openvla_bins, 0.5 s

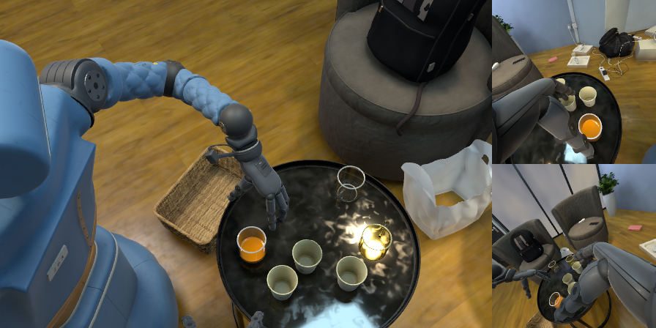R -38 265 813, -3 -45 89, 100 4 5, 96, tips 17 -13 122, 29 106 124, 6 107 125, -18 107 121. L 18 104 1125, -21 71 67, -85 -48 24, 96, tips 17 13 122, 29 -106 123, 6 -107 125, -18 -107 121. Camera 1623, -5 -55 -83

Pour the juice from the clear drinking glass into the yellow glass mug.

131 151 162 128 126 129 255 128 128 128 128 128 128 128 128 128 128 128 128 130 150 162 128 126 129 255 128 128 128 128 128 128 128 128 128 128 128 128
